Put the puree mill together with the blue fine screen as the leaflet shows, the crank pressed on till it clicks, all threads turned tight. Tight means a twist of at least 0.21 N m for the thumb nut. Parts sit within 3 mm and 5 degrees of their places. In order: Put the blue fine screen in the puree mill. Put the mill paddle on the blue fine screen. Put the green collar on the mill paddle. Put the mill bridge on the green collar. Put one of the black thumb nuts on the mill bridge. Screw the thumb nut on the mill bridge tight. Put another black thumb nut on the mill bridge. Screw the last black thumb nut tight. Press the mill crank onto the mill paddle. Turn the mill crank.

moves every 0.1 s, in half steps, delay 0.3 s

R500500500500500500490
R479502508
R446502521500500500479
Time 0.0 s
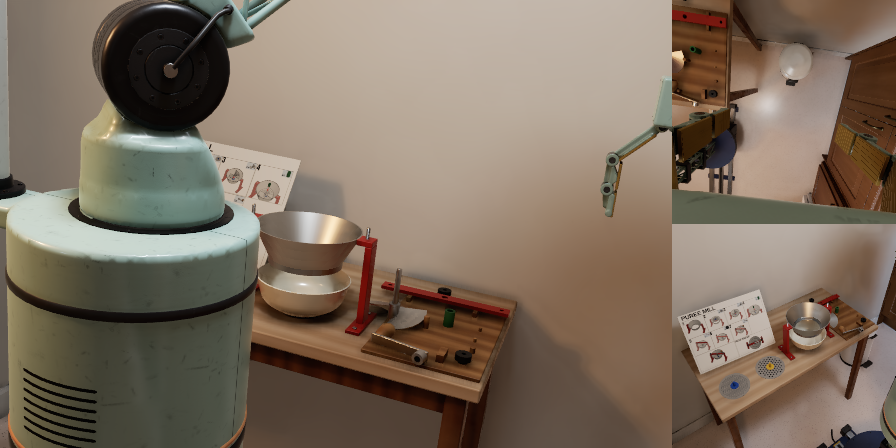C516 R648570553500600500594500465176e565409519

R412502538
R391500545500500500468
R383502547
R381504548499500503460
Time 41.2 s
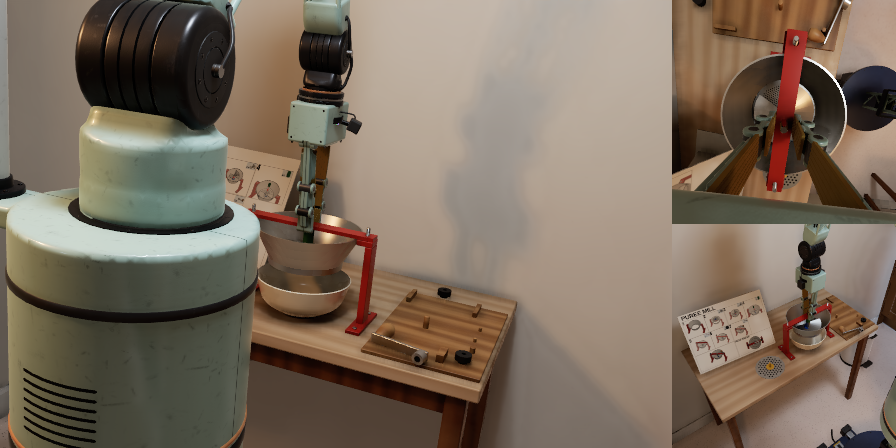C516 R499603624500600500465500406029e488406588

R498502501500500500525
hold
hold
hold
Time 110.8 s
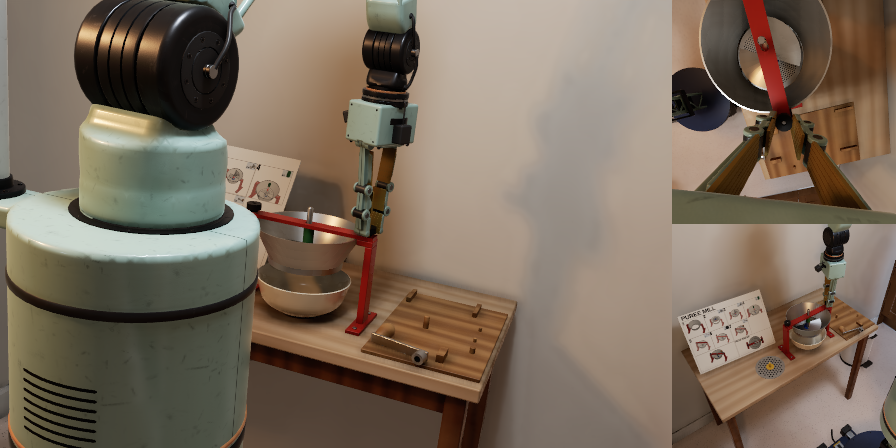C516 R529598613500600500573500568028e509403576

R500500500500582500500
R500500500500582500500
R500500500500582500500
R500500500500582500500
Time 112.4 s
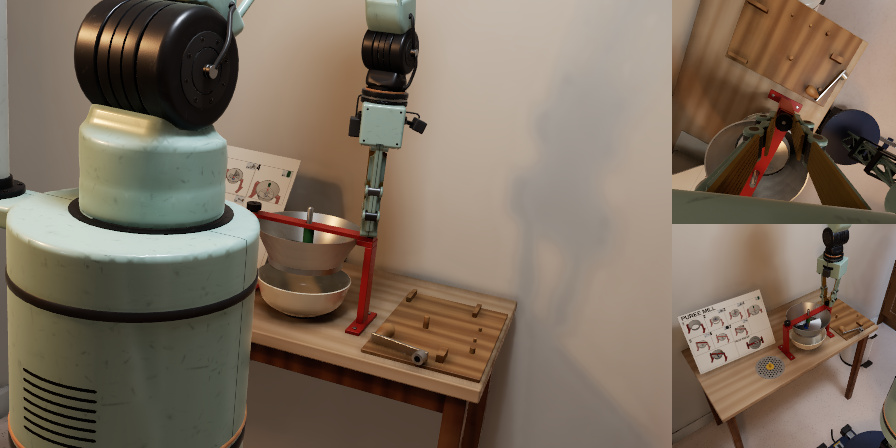C516 R529599613500600500489500401028e509404576

R502500499500582500500
R502500499500584500500
R500500500500584500500
R500500500500570500500
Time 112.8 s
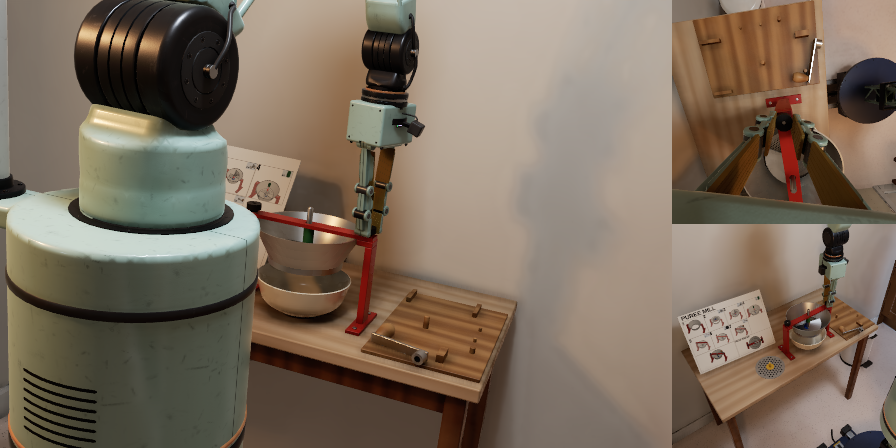C516 R529599613500600500434500424028e509404576

R500500500500554500500
R502500499500532500500
R502500499500516500500
hold
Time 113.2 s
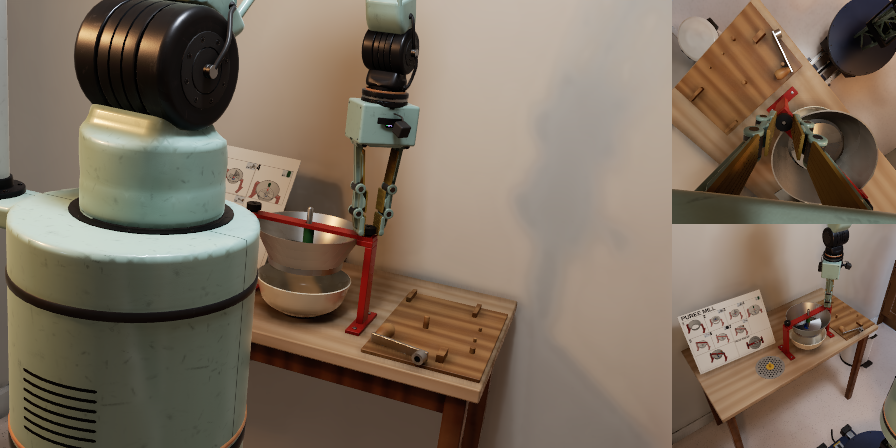C516 R529599613500600500404500471028e509404576

hold
R500500500500504500526
hold
hold
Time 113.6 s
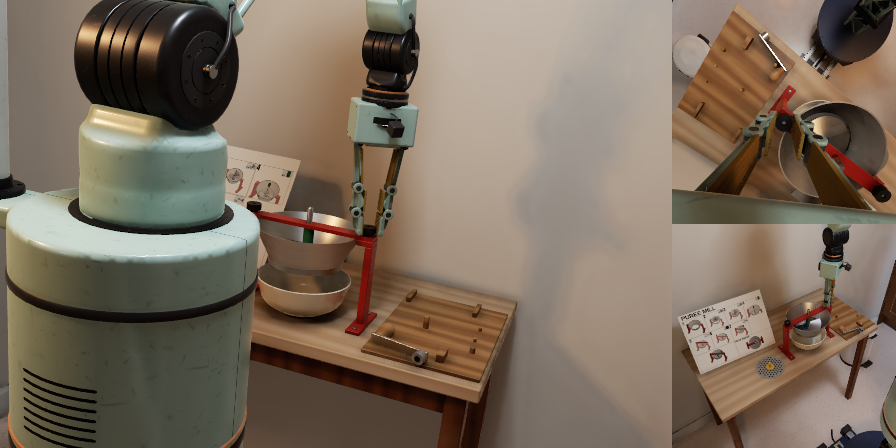C516 R529599613500600500401500484028e509404576

hold
R500498500500500500500
R504476498500490500500
R507448497500480500500
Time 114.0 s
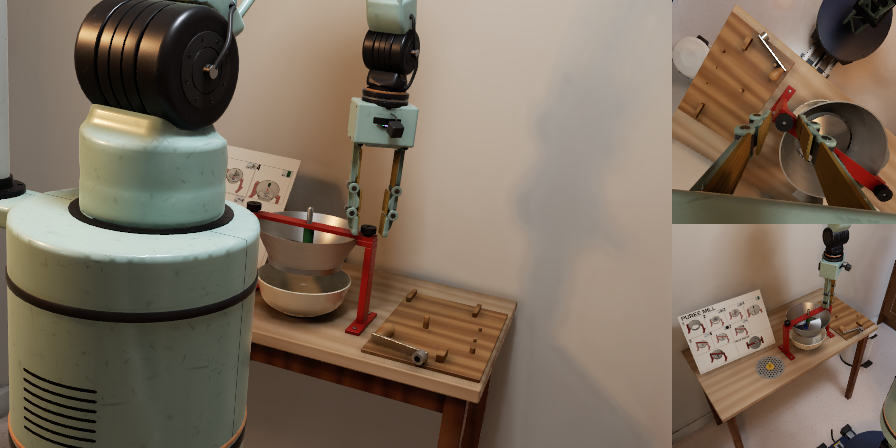C516 R530599613500600500401500486054e509404576

R527444487496462502500
R551464478492444506500
R563494474489434510500
R561516471486432513500
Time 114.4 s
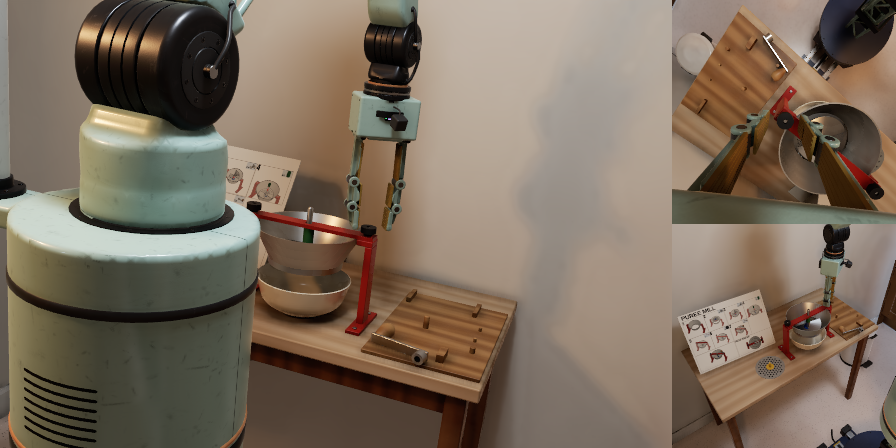C516 R530593612500600500402500479055e508400573

R551534473485432516500
R547546478487430519500
R537550480489428523500
R528554484491426524500
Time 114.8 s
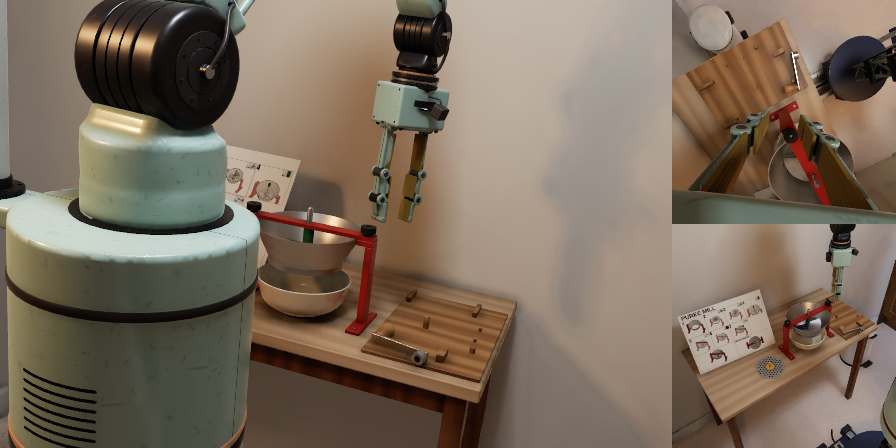C516 R541590607495600493421492439055e515401568

R523558487492426526500
R516560488494426529500
R509562491497426530500
R503566492498426534500
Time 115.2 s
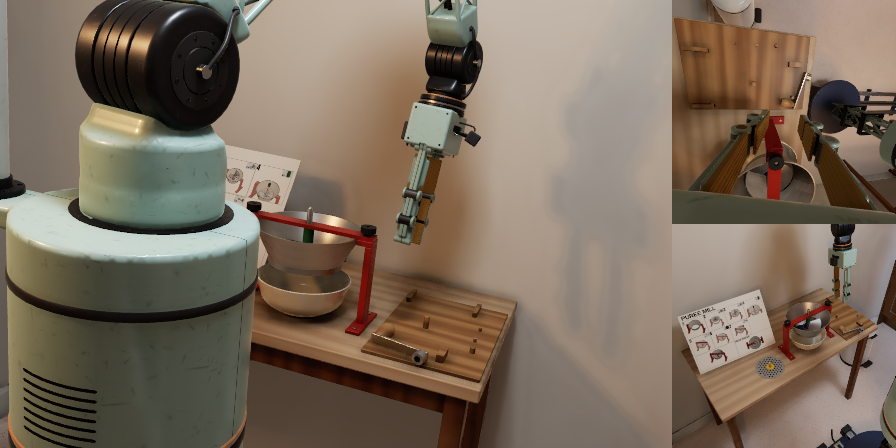C516 R550600603485597480465476409055e528414575

R497568495500428538500
R494570496501428539500
R488570499502432541500
R483566501503440539500
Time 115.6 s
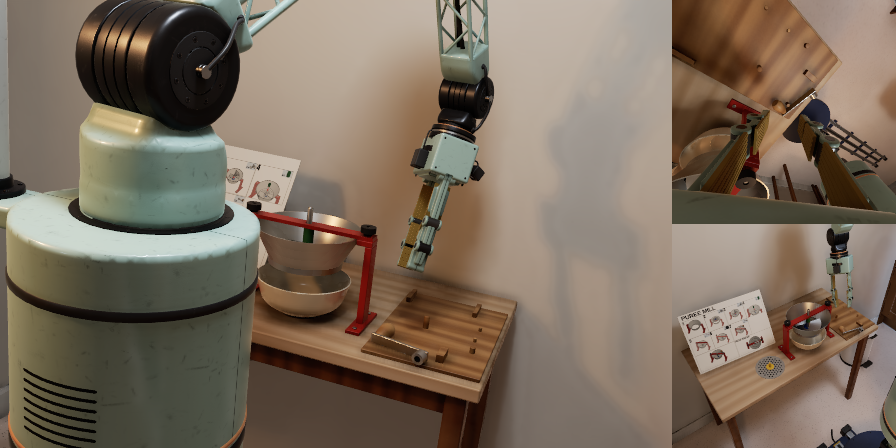C516 R552613601477592467524472407055e537432584

R483556501501454530500
R485542501503468521500
R492524502503482512500
hold
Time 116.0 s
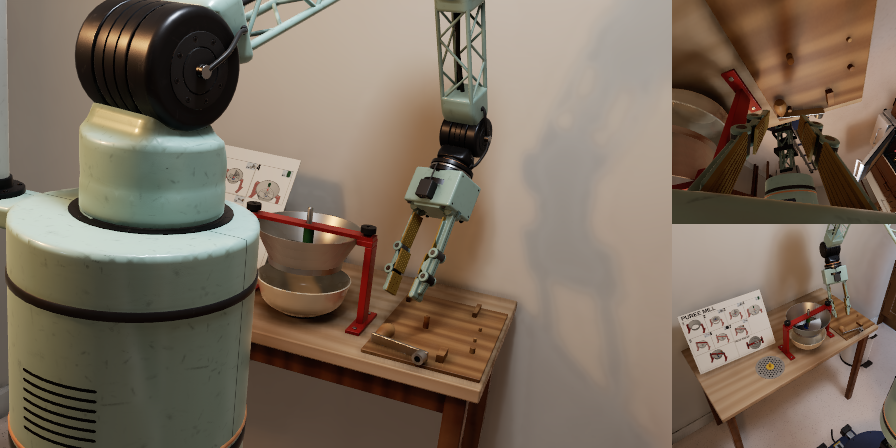C516 R550627601469583454571488431055e542452594

hold
R493516490
R486536480
R483546473
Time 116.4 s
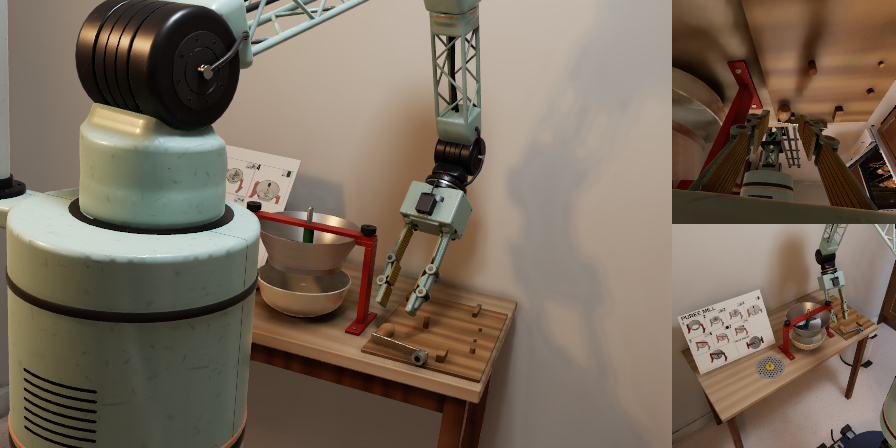C516 R548633601468580450582497443055e542461598

R483542475
R489530481
R492518488
hold
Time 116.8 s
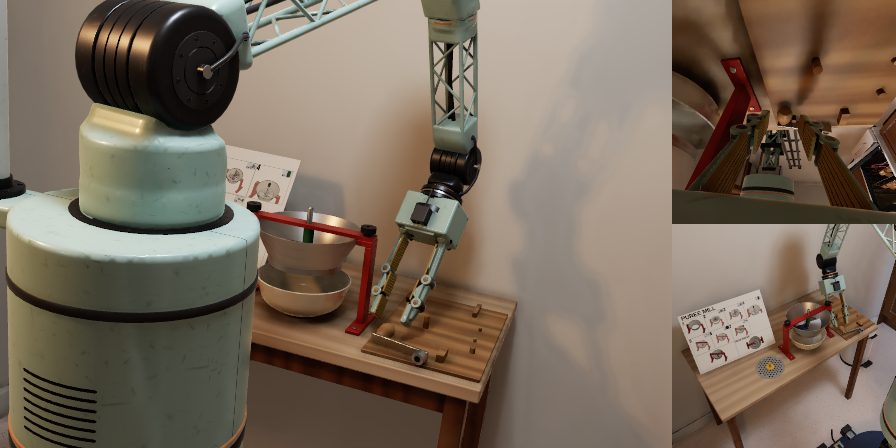C516 R545639598468581450582497443055e543464599

hold
R500500500
hold
R500500500500498500460
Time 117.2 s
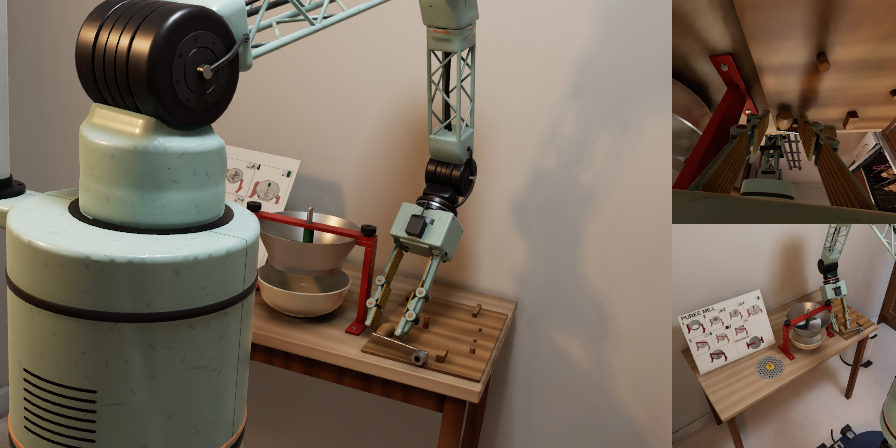C516 R544643595468581450582497443055e543466600

R500500500500498500460
R500500500500500500460
R500500500500500500460
R500500500500500500467
hold
